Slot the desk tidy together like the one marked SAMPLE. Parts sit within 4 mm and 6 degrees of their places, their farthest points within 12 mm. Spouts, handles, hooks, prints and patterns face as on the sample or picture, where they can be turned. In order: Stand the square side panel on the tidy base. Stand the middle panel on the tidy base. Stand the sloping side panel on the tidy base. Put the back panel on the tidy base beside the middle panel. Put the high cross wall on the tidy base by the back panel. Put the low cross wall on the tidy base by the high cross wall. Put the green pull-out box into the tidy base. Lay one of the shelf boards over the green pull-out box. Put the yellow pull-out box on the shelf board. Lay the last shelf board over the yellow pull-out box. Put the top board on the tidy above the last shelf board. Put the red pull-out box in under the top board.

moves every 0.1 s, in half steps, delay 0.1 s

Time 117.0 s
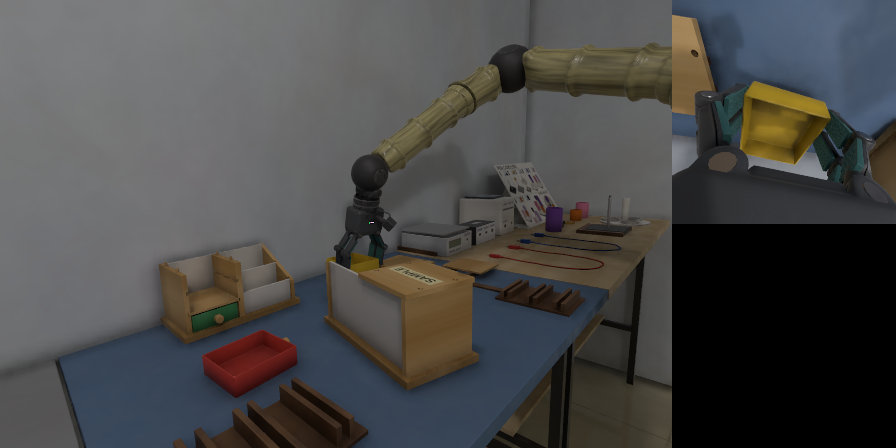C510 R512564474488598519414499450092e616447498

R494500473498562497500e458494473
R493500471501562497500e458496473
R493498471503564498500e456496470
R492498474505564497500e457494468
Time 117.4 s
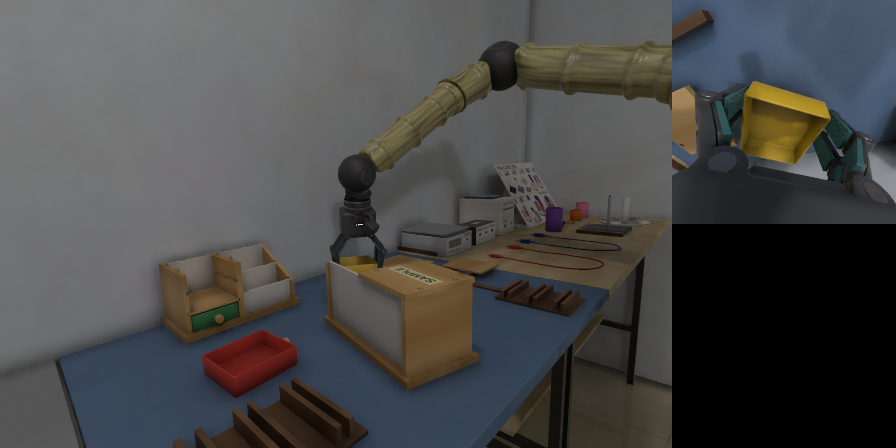C510 R510564467501598520400501502092e605446490

R493498476506558498500e461498471
R494500477506552498500
R497514481504538499500
R497526488504526499500
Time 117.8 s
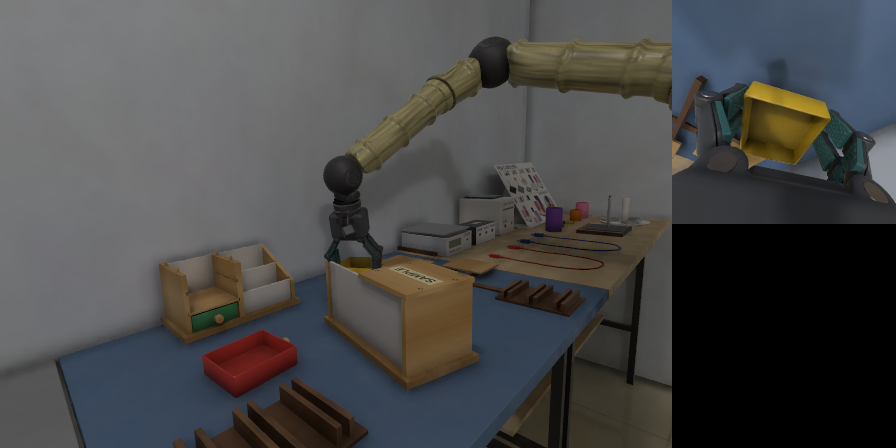C510 R509565462511597521410501543092e597445484

R498534494
R499532498500504500500
R500518500
R500504500500500500520
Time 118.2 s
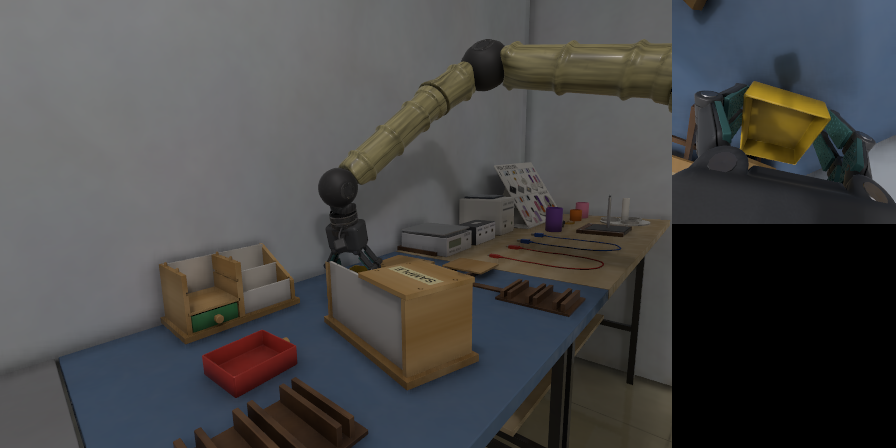C510 R508571461514597522414501551092e594448483

R502500499500500500500
hold
hold
hold
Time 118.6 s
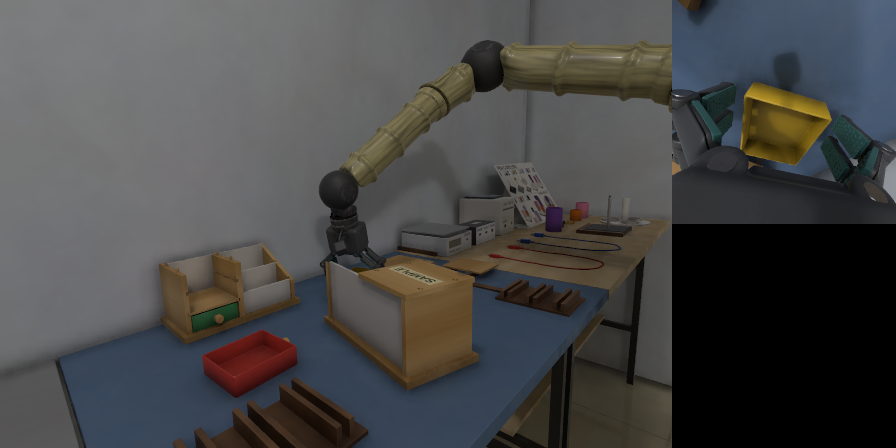C510 R509572461513597522414500551112e594448483

hold
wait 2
R506498508492500506500
R511498519479500512500e556520552
R521496534467500519500e593532578
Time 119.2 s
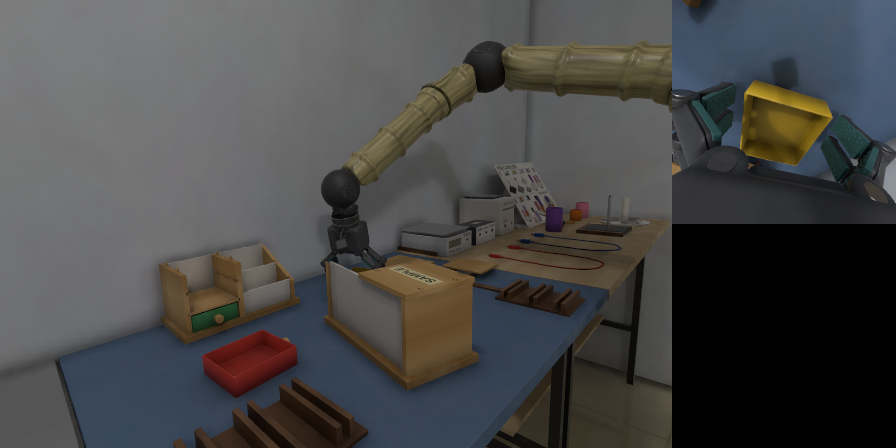C510 R509572462511598517414500551112e596448484

R526498543459500525500e617544588
R528498546455500526500e630554586
R528500546453500527500e628566576
R526502545456500527500e619572563
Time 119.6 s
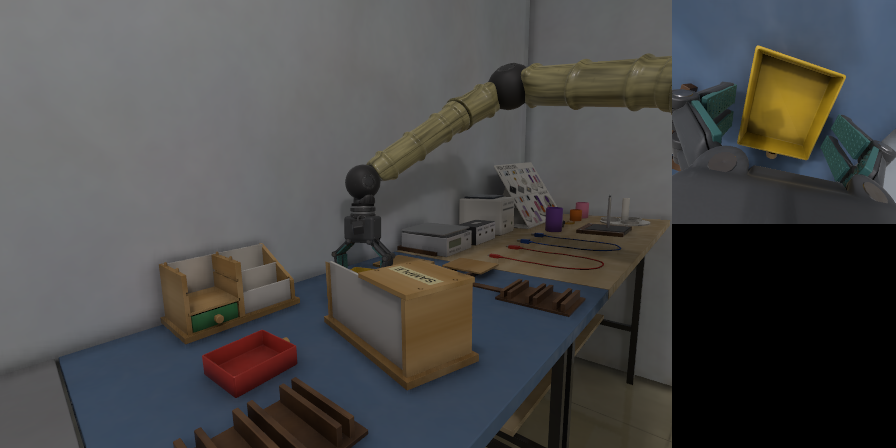C510 R515571472491598483414501550112e625461505

R523504542457500526500
R519504533466500521500
R513502523478502514500
R507500510488502508500
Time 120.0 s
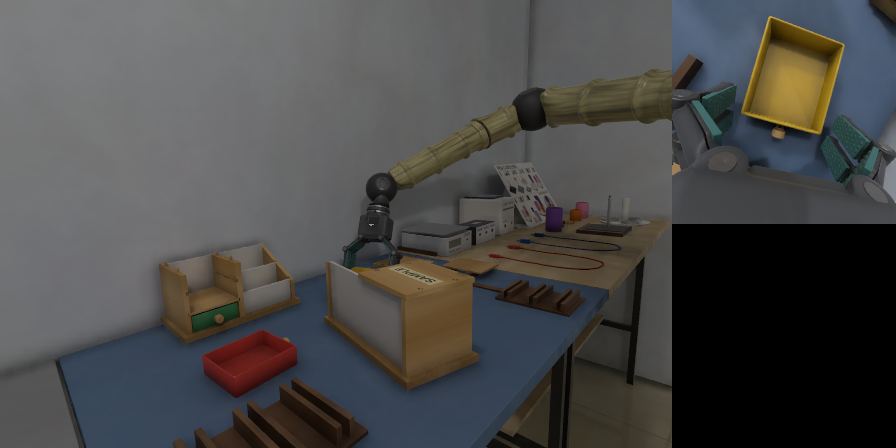C510 R519572479478589461414500550112e640471512

R504498502495500503473
hold
R500500500
R499500498
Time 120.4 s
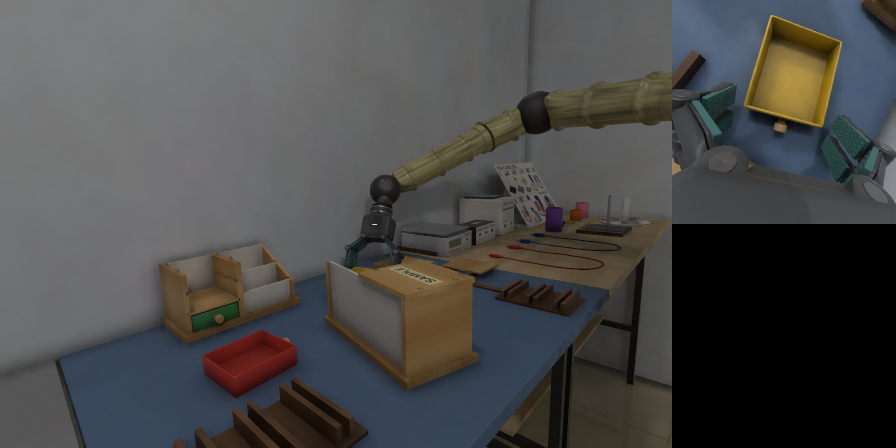C510 R520572480475587458414500551112e644474513

hold
hold
hold
R500498500500500500491
hold
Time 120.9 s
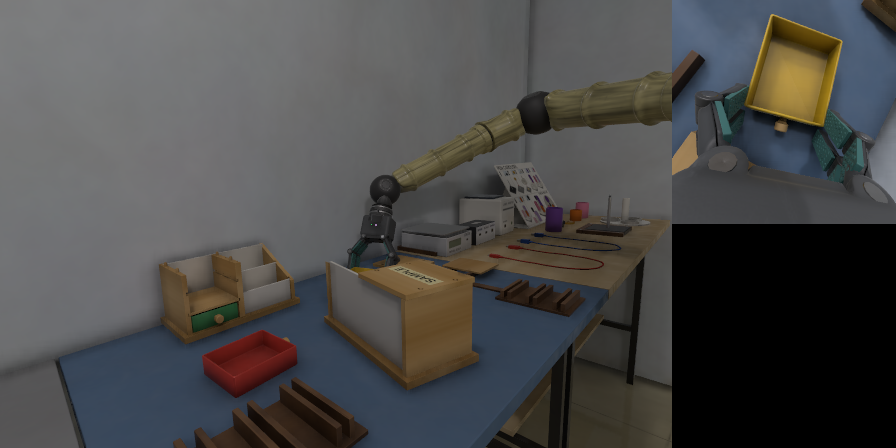C510 R520572480475587458414500551091e644474513

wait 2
R501500497
hold
R499500496
R499500496
hold
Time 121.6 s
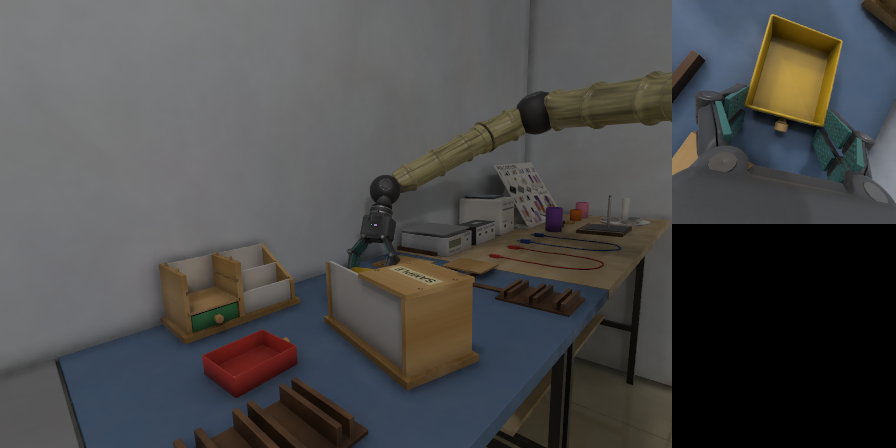C510 R520572480475587458414500551091e644474513

hold
R501482497
R501462497
R497440492502504499500
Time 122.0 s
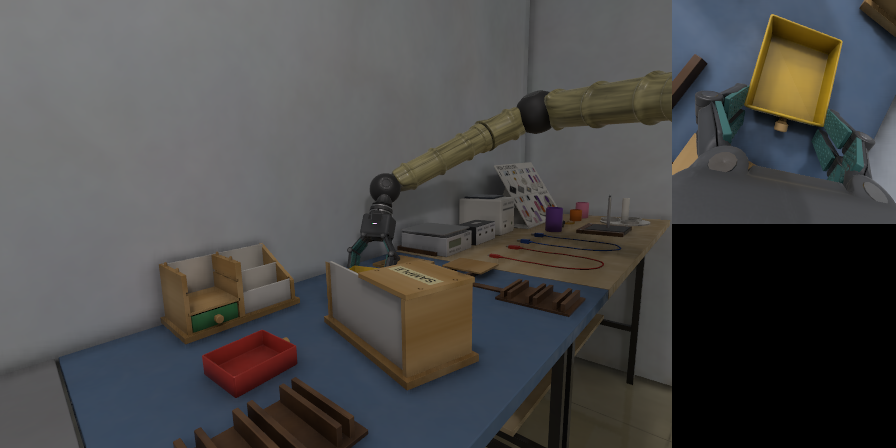C510 R520568480475587458414500551091e645472513

R492428484502508496500e503468498
R483428471503514493500e494464494
R477438458503522491500e478456488
R467450443507530488500e462450482
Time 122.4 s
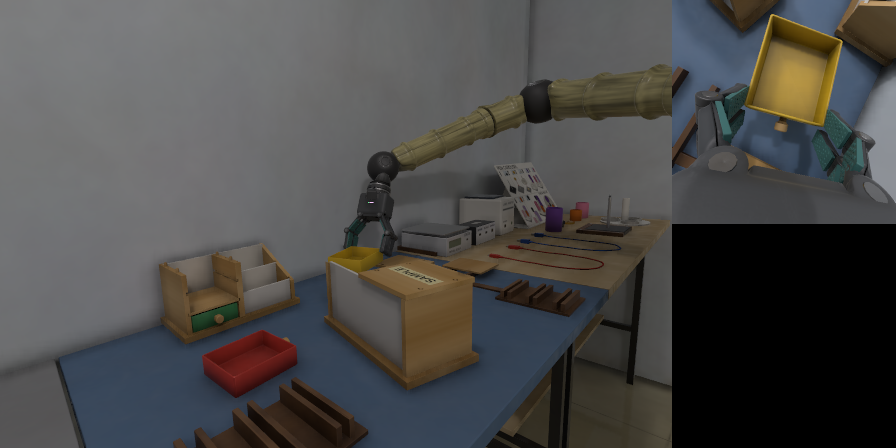C510 R517555475475589462419502558091e645466513

R459458431507538486500e443440473
R454464420508544487500e430432463
R452468414507548488500e423424453
R451468412508550490500e415418441
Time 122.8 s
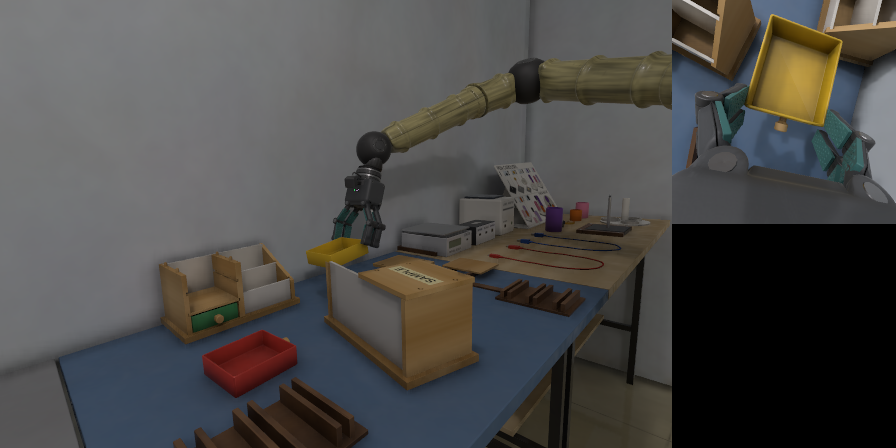C510 R506546457474594476444505583091e629449504

R451468412509550492500e413418431
R449468414507552493500e412422422
R448468412507552496500e413424414
R451468412508552497500e415426405
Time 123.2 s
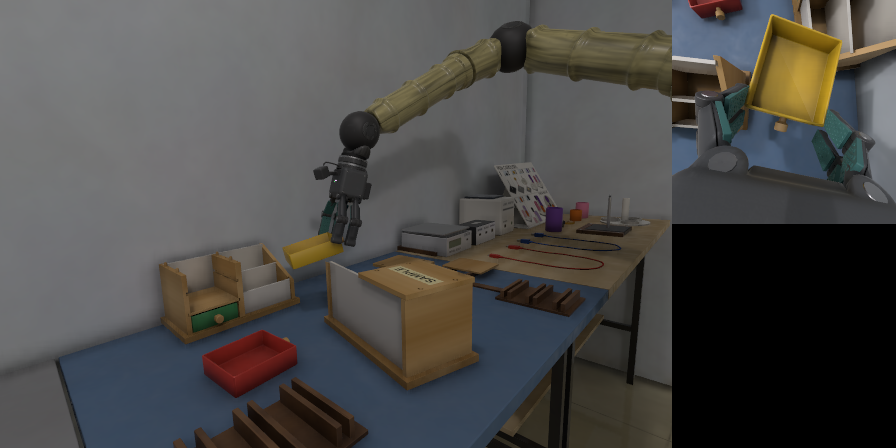C510 R495539438473596493481502598091e609431487

R451468412507552500500e419430397
R449468414507552503500e424436390
R449470414508552504500e427444383
R451468415507552507500e433450381
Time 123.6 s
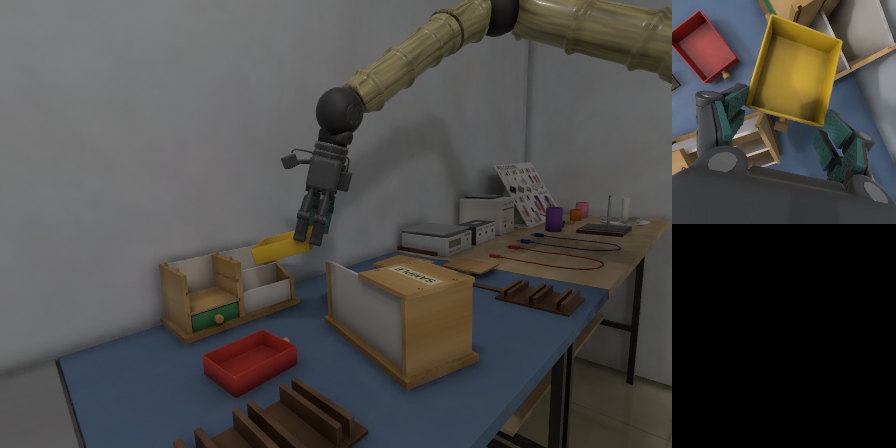C510 R485533422472596507516497599091e596420469

R451468415508550509500e438458378
R451468412508550512500e442464373
R452470414507550514500e449472373
R454476420506546516500e454484381
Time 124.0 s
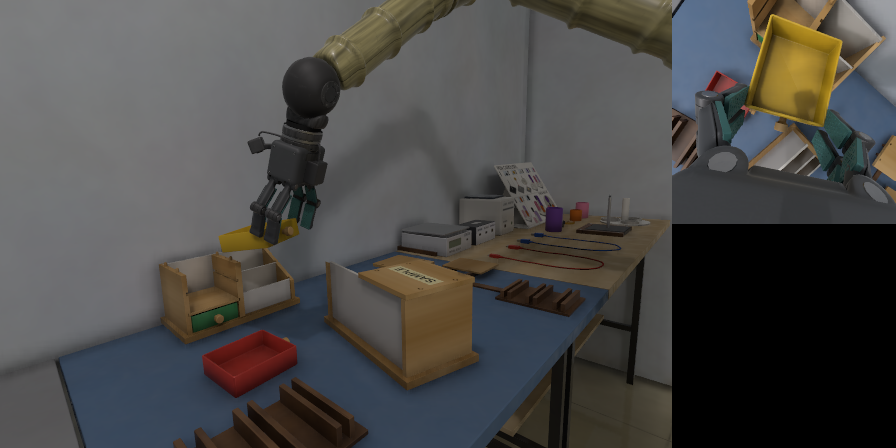C510 R474526403471593524553495585091e582411442

R459488428504540514500e459494392
R467504443505532511500e462506407
R473520453505526511500e466514424
R479538466504518509500e468524442
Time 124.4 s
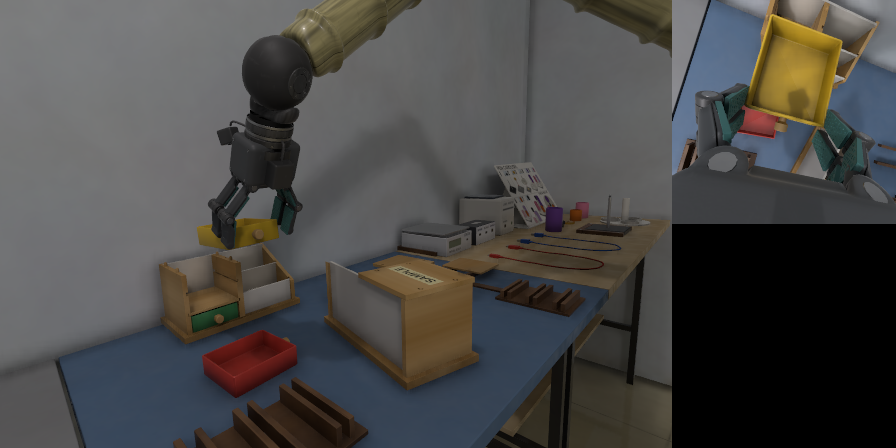C510 R466525388472589536575497566091e572409419

R487556477502512506500e471530457
R494574487501508504500e471538471
R497580495e471542481
R499584498e474544486
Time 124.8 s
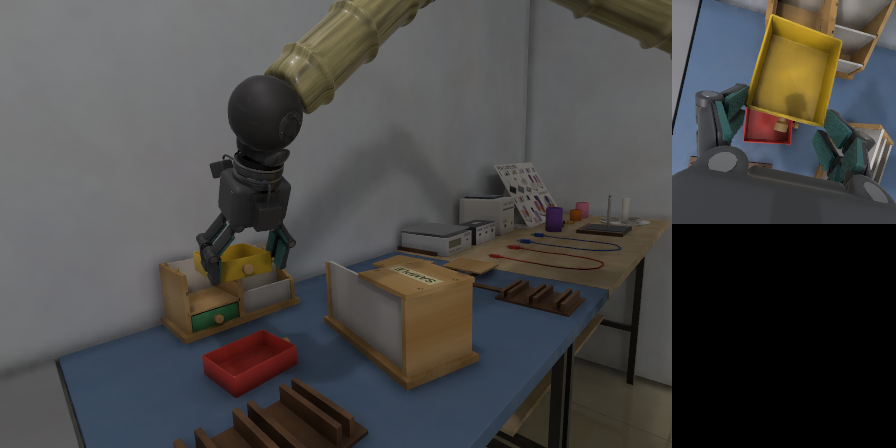C510 R463541384471587539581500559091e564419407

R500580500e475544488
R494564506e479540494
R487546513e484534501
R483526521e488526508
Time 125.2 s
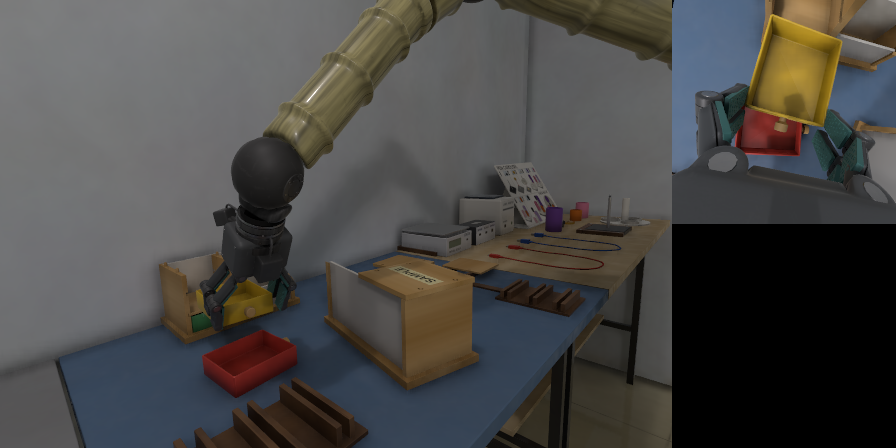C510 R461556385471587539581500559091e559428406

R479512523e493520512
R487504516
hold
hold
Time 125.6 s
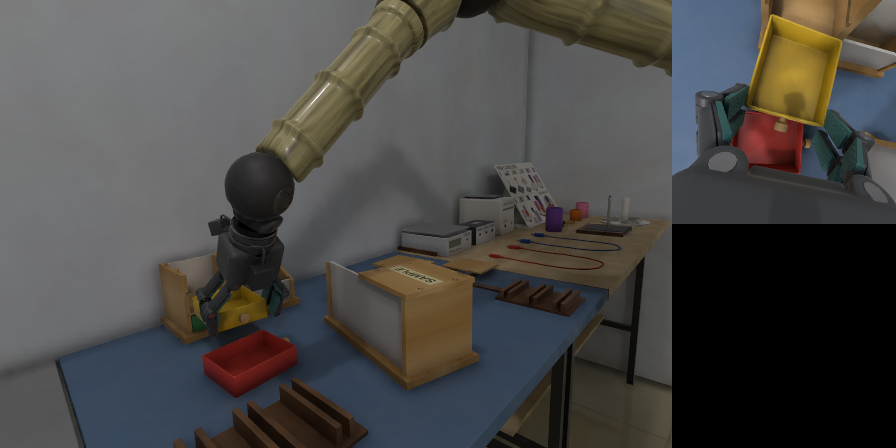C510 R459558389471587539581500559091e558431408

hold
hold
hold
hold
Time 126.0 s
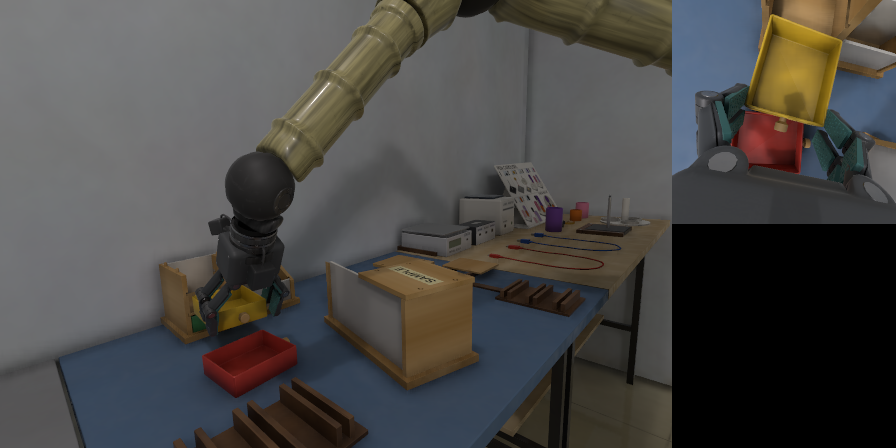C510 R459558389471587539581500559091e558431408

hold
hold
R500498500
R501498502
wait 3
R498498501
R498496501
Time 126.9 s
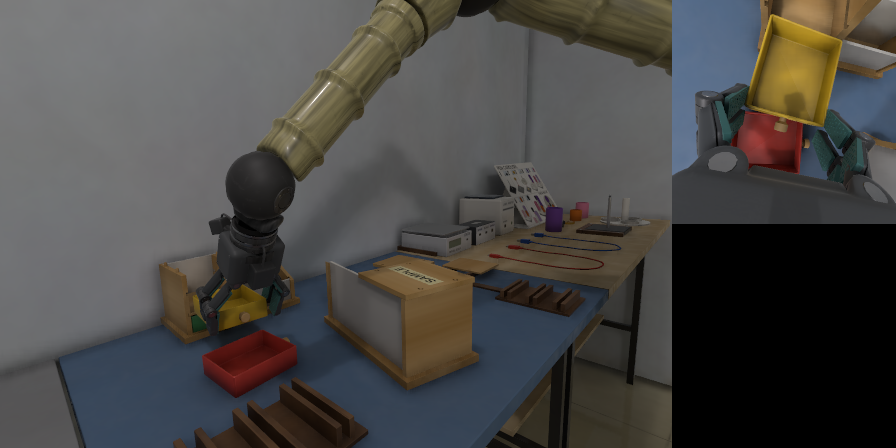C510 R459558389471587539581500559091e558431408

R497496502502502499500
R493498504
R492500506
R492500506
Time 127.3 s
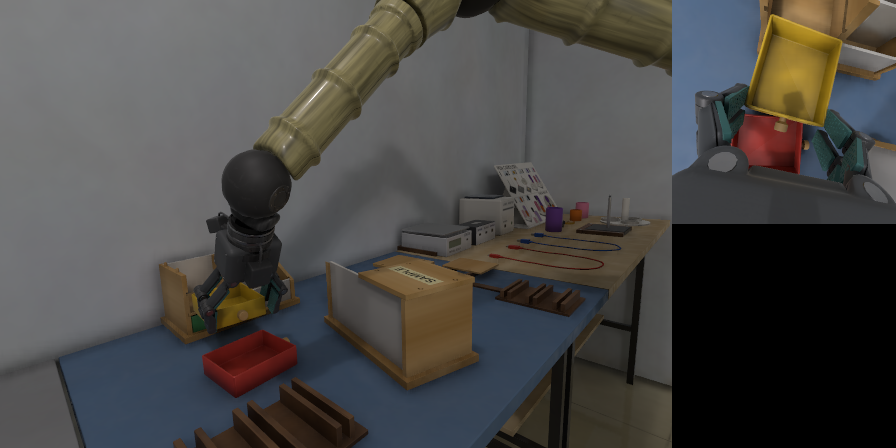C510 R458557389472587540581499559091e558431408

R491498504
R491498504500498500500
R494500506
R496500508
